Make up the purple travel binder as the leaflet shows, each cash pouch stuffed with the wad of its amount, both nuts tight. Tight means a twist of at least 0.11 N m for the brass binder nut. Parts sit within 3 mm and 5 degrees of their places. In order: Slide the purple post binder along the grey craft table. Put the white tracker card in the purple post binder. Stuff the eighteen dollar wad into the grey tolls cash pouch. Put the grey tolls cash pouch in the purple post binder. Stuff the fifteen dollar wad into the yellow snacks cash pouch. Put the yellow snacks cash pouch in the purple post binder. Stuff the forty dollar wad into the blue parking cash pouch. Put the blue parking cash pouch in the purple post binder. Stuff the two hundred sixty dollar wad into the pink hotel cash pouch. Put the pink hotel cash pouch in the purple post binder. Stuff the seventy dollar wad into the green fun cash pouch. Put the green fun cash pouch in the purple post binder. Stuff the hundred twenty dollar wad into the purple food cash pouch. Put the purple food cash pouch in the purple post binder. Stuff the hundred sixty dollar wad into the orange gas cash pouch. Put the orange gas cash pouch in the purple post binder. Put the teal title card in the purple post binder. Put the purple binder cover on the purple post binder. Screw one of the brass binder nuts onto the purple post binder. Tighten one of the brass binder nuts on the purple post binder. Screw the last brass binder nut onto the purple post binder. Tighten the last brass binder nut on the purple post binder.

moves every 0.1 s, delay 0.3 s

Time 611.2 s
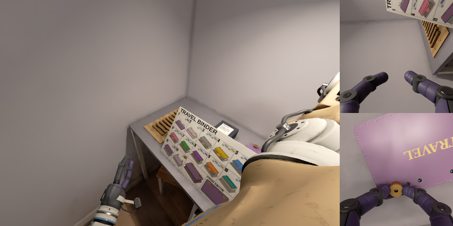C539 R645650343500600500476500597014t500484646i500515646e610537319 L461608316514500599500600500024t500520646i500480646e411602208 E460539

R499498499501528500500
R499498499500513500500
hold
hold
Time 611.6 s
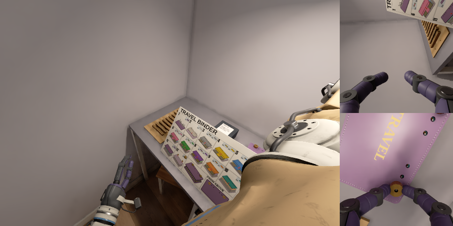C539 R645650343500600500546500589014t500484646i500515646e611537318 L461608316514500599500600500024t500520646i500480646e411602208 E460539

Rt500510496i500485494
R500498498501497500500t500503499i500495499
R500498499501487500500t500499500i500501500
R500498499500474500500t500497500i500503500
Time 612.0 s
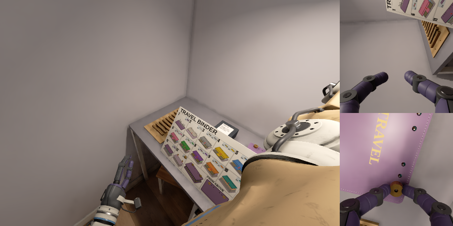C539 R645650343500600500552500586014t500484646i500515646e611537318 L461608316514500599500600500024t500520646i500480646e411602208 E460539

R499498499500459500500t500496500i500504500
R499498498500449500500i500504500
R499498498500444500500
R499498498500442499500
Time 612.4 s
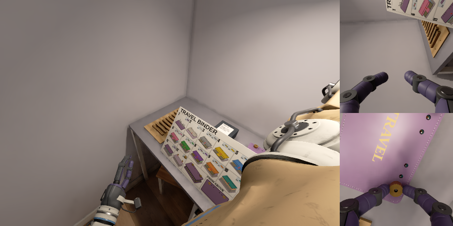C539 R645649343500600500528500596019t500481646i500517647e610537319 L461608316514500599500600500024t500520646i500480646e411602208 E460539

R499498498500442499500
R499498498500442500500
R499498498500443500500
R499498499500443500500
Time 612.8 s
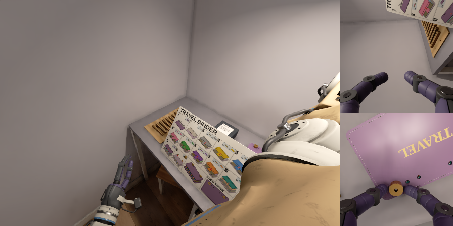C539 R645649343500600500449500586024t500479646i500520647e609537320 L461608316514500599500600500024t500520646i500480646e411602208 E460539

R499498499500442500500
R499498499500442500500
R500498498500443500500
R500498498500443500500
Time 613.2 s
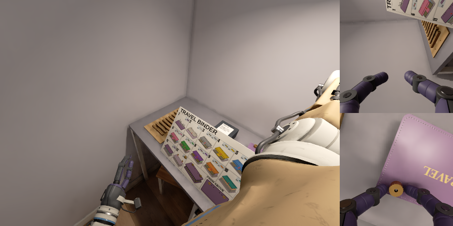C539 R645649343500600500402500520024t500479646i500520647e608537322 L461608316514500599500600500024t500520646i500480646e411602208 E460539

R499499498500443500500
R499499498500442499500
R499498498500441499500
R500498498500443500500
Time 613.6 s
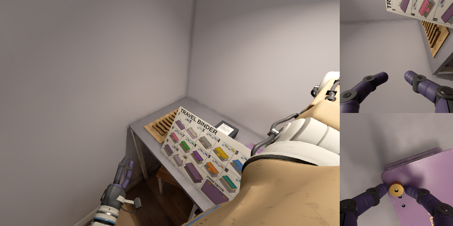C539 R645649343500600500419500442024t500479646i500520647e607538323 L461608316514500599500600500024t500520646i500480646e411602208 E460539

R500498499500443500500
R500499499500442500500
R500498498500442500500
R500498498500445500500
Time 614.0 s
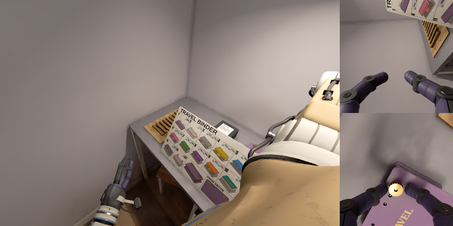C539 R645649343500600500489500401024t500479646i500520647e607538324 L461608316514500599500600500024t500520646i500480646e411602208 E460539

R499498499500454500500
R499498499500467500500
R500498498500482500500
R500498498501493500500
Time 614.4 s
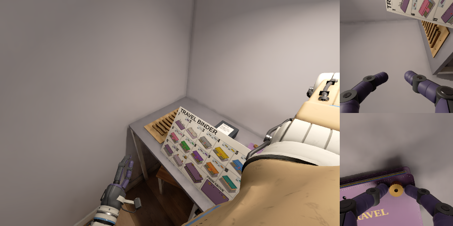C539 R645649343500600500564500424024t500479646i500520647e606538324 L461608316514500599500600500024t500520646i500480646e411602208 E460539

hold
hold
Rt500506500i500495500
hold
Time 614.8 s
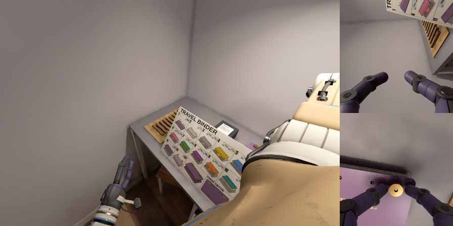C539 R645649343500600501581500441024t500479646i500520647e606538324 L461608316514500599500600500024t500520646i500480646e411602208 E460539

Rt500506500i500494500
Rt500500499i500497500
Rt500514494i500482492
Rt500526487i500465480
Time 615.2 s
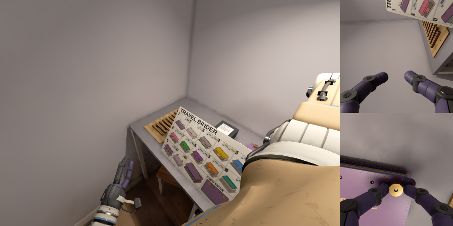C539 R645649343500600501580500441018t500483647i500517647e606538324 L461608316514500599500600500024t500520646i500480646e411602208 E460539

R500499499500502500500t500534480i500456469
R500498499500513500500
R500498498500525500500i500457470
R500498498500539500500
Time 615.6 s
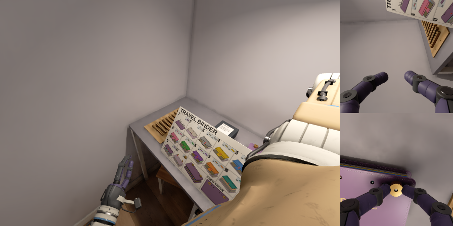C539 R645649343500600501580500440013t500485646i500515646e606539324 L461608316514500599500600500024t500520646i500480646e411602208 E460539

R500498498500550500500
R499498498500556500500
R499498498500556500500
R499498498500556499500
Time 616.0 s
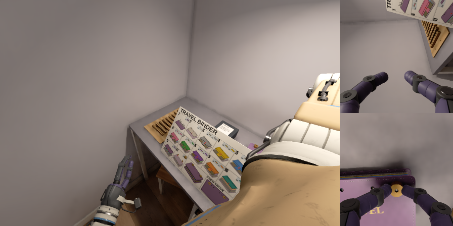C539 R645650343500600500548500412012t500485645i500515646e606538324 L461608316514500599500600500024t500520646i500480646e411602208 E460539

R499498498500555499500
R499498498500556500500
R499498499501557500500
R499498499501556500500
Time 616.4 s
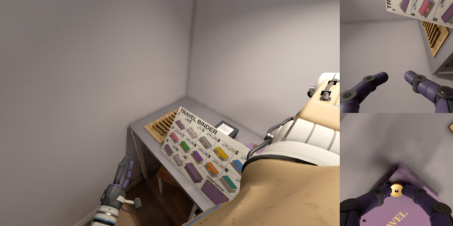C539 R645650343501600500470500404012t500486645i500515646e606538323 L461608316514500599500600500024t500520646i500480646e411602208 E460539

R499498499500555500500
R499498499500556500500e504502496
R499498499500556500500
R499498499501556500500
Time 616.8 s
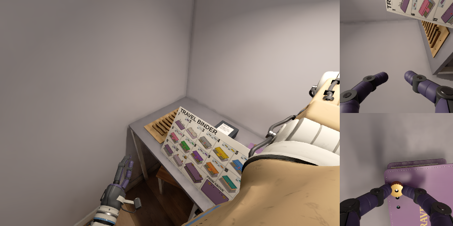C539 R645650343501600500410500456012t500486645i500515646e607538323 L461608316514500599500600500024t500520646i500480646e411602208 E460539

R499498499500555500500
R499498499500547500500t500527486i500462476
R499498499500539500500t500521490i500469483
R500498499500535499500t500517493i500475488
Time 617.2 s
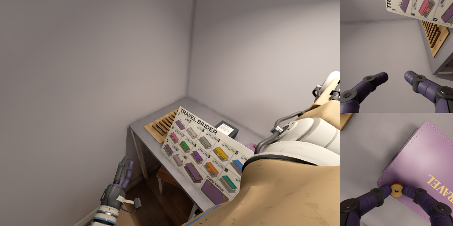C539 R645650343500600500406500534012t500486645i500515646e608538321 L461608316514500599500600500024t500520646i500480646e411602208 E460539

R500498499500533499500t500520491i500471485
R500498499500531500500i500472485
R500498499500527500500t500516494i500478490
R500498499500517500500t500519491i500473486
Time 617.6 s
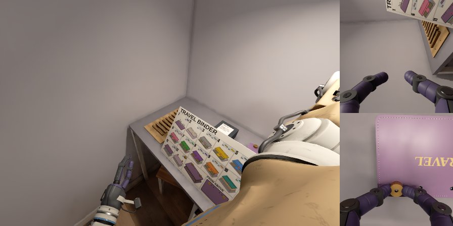C539 R645650343500600499439501579013t500485646i500515646e609537321 L461608316514500599500600500024t500520646i500480646e411602208 E460539

Rt500519492i500474488
Rt500520491i500473487
Rt500523489i500469483
Rt500521490i500471485
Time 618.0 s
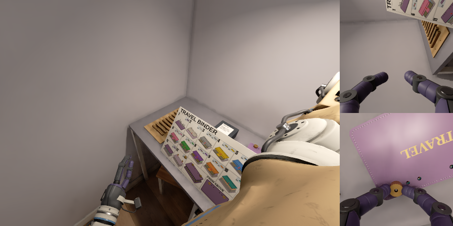C539 R645650343499600499467501594014t500484646i500515646e609538320 L461608316514500599500600500024t500520646i500480646e411602208 E460539

R499498498501504500500t500516493i500478490
R499498498501521500500
R499498499500536500500
R499498499500529500500t500519491i500473486
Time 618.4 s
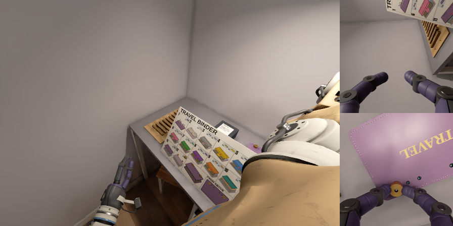C539 R645650343500600499467501595013t500485646i500515646e609537320 L461608316514500599500600500024t500520646i500480646e411602208 E460539

R499498499500513500500t500523489i500468483
Rt500526487i500464479
Rt500524486i500468479
Rt500523485i500469478
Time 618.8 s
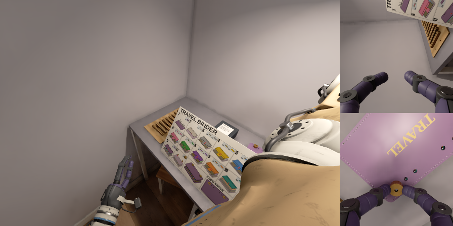C539 R645650343500600500504500600010t500486645i500513646e610537320 L461608316514500599500600500024t500520646i500480646e411602208 E460539

Rt500497503i500505505
Rt500497503i500504505
Rt500499503i500503504
Rt500498501i500504502
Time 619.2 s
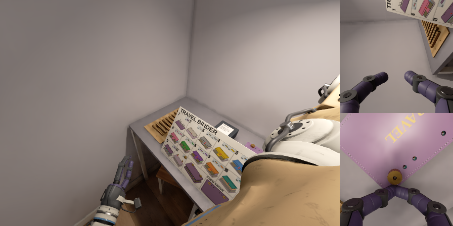C539 R645650343499600499505501600000t500494643i500504642e610537319 L461608316514500599500600500024t500520646i500480646e411602208 E460539

Rt500487500i500514500
hold
R500498498
hold
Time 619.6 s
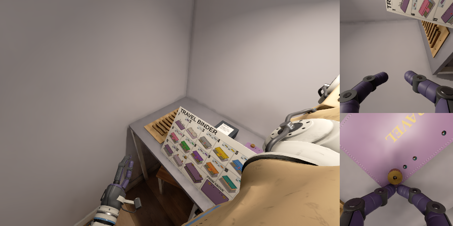C539 R645650343499600499505501600006t500488646i500511647e610537319 L461608316514500599500600500024t500520646i500480646e411602208 E460539

hold
hold
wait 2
R498498498500498500500
R497498498500496500500
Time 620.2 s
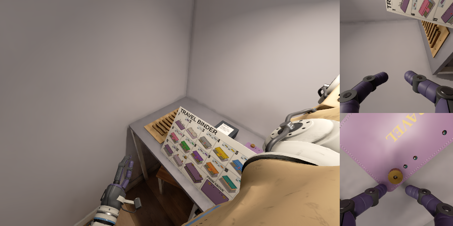C539 R645650343499600499505501600026t500478646i500521646e610537319 L461608316514500599500600500024t500520646i500480646e411602208 E460539

R495498498501492500500
R492498498501487500500
R491497498500483499500
R492497499500481499500
R494498498500480500500
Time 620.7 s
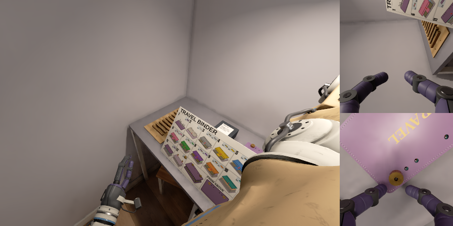C539 R643650343499600500496500600026t500478646i500521646e610536319 L461608316514500599500600500024t500520646i500480646e411602208 E460539

R495499498500480501500
R496498498500481500500
R497498499500483500500
R498498498500487500500
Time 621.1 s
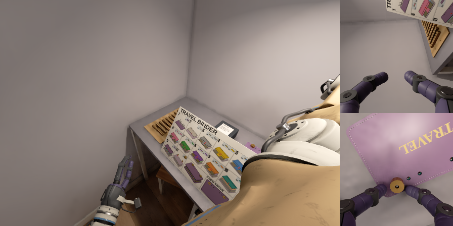C539 R641650343500600500469500595026t500478646i500521646e609534320 L461608316514500599500600500024t500520646i500480646e411602208 E460539

R498498499501491500500
hold
R500498498500499500500
hold
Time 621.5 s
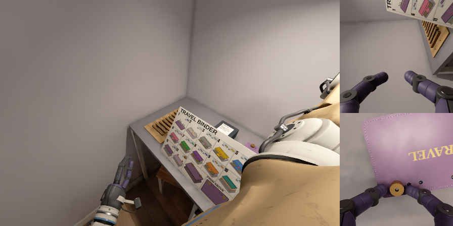C539 R640650343500600500448500586026t500478646i500521646e609534320 L461608316514500599500600500024t500520646i500480646e411602208 E460539

hold
Rt500501500i500498500
Rt500504500i500496500
hold
Rt500504500i500496500
Rt500504500i500496500
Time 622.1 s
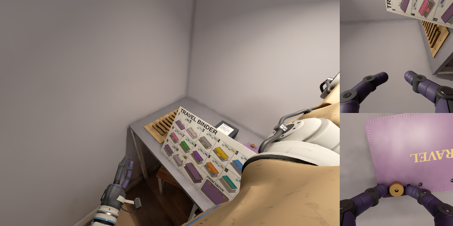C539 R640650343500600500447500585025t500479646i500521646e609534320 L461608316514500599500600500024t500520646i500480646e411602208 E460539

Rt500504500i500499500
Rt500505498i500492497
Rt500513494i500479491
Rt500520490i500468483
Rt500521489i500468482
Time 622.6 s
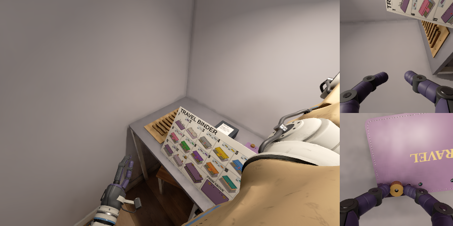C539 R640650343500600500447500585015t500484645i500516646e609534320 L461608316514500599500600500024t500520646i500480646e411602208 E460539

Rt500522490i500468483
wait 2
R499498499500509500500
R499498499500518500500
R500498499500523500500
R500498499500522500500
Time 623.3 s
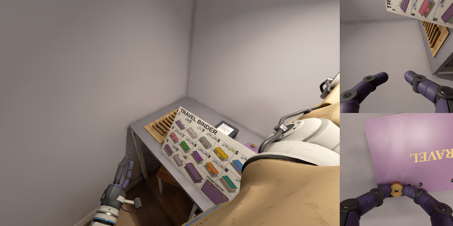C539 R640650343500600500451500587013t500485645i500515646e609534320 L461608316514500599500600500024t500520646i500480646e411602208 E460539

R500498499500514500500
hold
hold
R499498498501510500500
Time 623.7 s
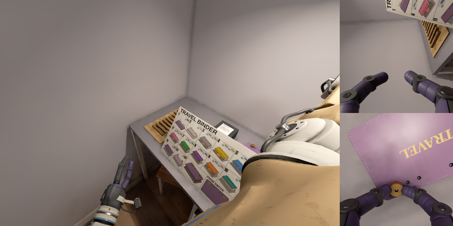C539 R640650343500600500477500597013t500485645i500515646e609534319 L461608316514500599500600500024t500520646i500480646e411602208 E460539

R499498498501518500500
R500498499500514500500
R500498499
hold
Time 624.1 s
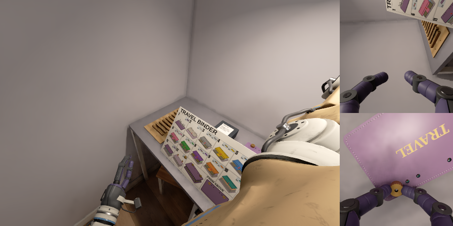C539 R640650343500600500489500599013t500485645i500515646e610534319 L461608316514500599500600500024t500520646i500480646e411602208 E460539

hold
Rt500529483i500460474
Rt500530482i500458472
hold
Rt500530482
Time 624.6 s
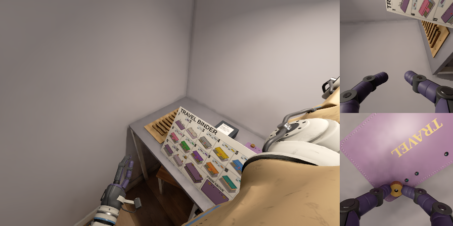C539 R640650343500600500494500600013t500485645i500515645e610534319 L461608316514500599500600500024t500520646i500480646e411602208 E460539

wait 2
R500498499500509500500
R500498499500515500500
R500498498500512500500
hold
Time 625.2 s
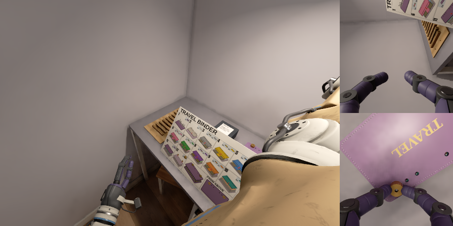C539 R640650343500600500495500600012t500485645i500515645e610534319 L461608316514500599500600500024t500520646i500480646e411602208 E460539

hold
R499498499
hold
hold
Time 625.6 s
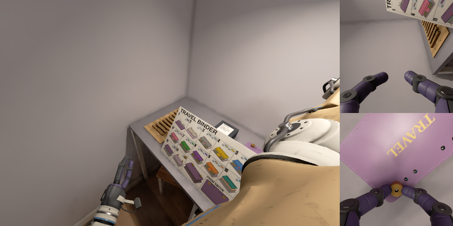C539 R640650343500600500508500600012t500485645i500515645e610534319 L461608316514500599500600500024t500520646i500480646e411602208 E460539

R500498499501509500500
R500498499501515500500
R500498499500512500500
R500498498
R499498498500502500500
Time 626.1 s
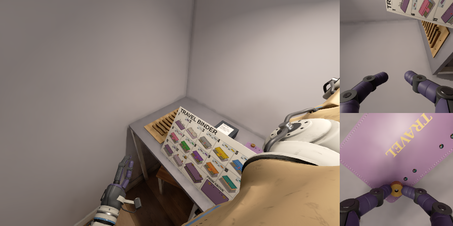C539 R640650343500600501518499598012t500485645i500515645e610534318 L461608316514500599500600500024t500520646i500480646e411602208 E460539

hold
Rt500523488i500466481
Rt500508497i500487496
Rt500499500i500501500
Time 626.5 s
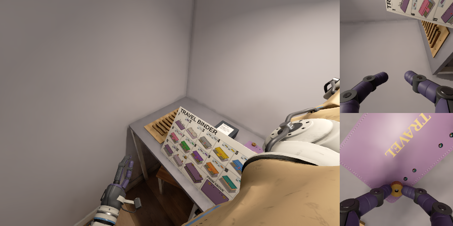C539 R640650343500600500522500598013t500485645i500515646e610534318 L461608316514500599500600500024t500520646i500480646e411602208 E460539

Rt500497500i500503500
Rt500496500i500504500
Rt500491500i500508500
Ri500508500
Ri500505500
R500497499
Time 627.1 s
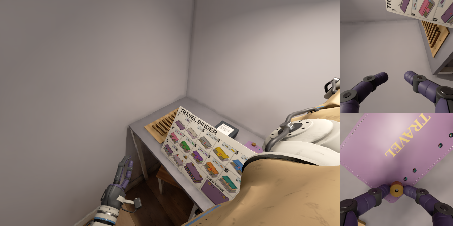C539 R640650343500600500522500597021t500481645i500519646e610534318 L461608316514500599500600500024t500520646i500480646e411602208 E460539

R500493499
R500486498t500500501
R498478497
R497470496
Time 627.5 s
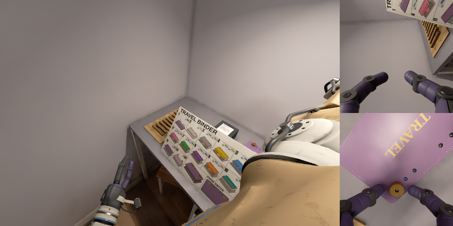C539 R640649343500600500522500597034t500474645i500525646e610533318 L461608316514500599500600500024t500520646i500480646e411602208 E460539

R492464492e502470485
R487461488e501466481
R485460487
R486463487
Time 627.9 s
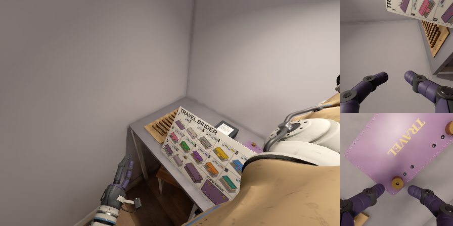C539 R639640342500600501522499597034t500474646i500525646e611523313 L461608316514500599500600500024t500520646i500480646e411602208 E460539

R489473490
R493483494
R497492496
hold
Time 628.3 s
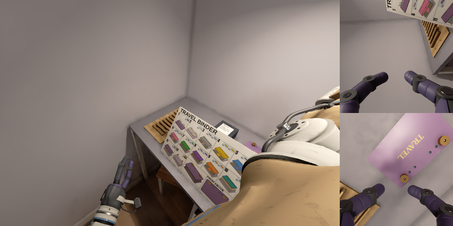C539 R633625337500600501522499597034t500474646i500525646e610509306 L461608316514500599500600500024t500520646i500480646e411602208 E460539

hold
hold
R499498498
hold
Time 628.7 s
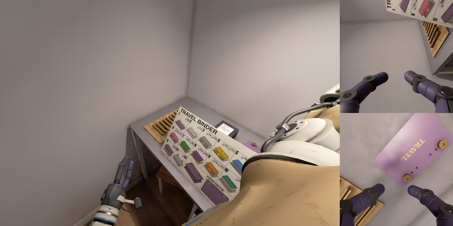C539 R632622336500600500522500597034t500474646i500525646e610508305 L461608316514500599500600500024t500520646i500480646e411602208 E460539

hold
hold
hold
hold
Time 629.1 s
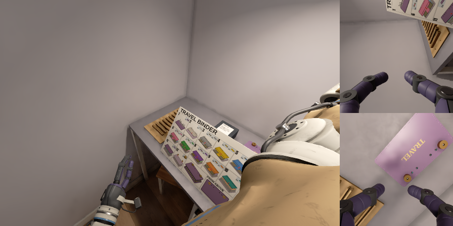C539 R632622336500600500522500597034t500474646i500525646e610507305 L461608316514500599500600500024t500520646i500480646e411602208 E460539

hold
hold
hold
hold
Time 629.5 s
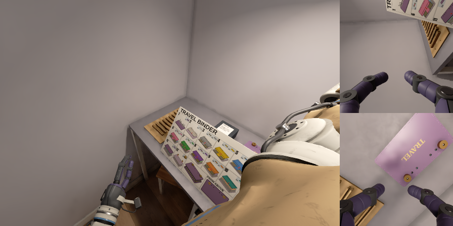C539 R632622336500600500522500597034t500474646i500525646e610507305 L461608316514500599500600500024t500520646i500480646e411602208 E460539

done
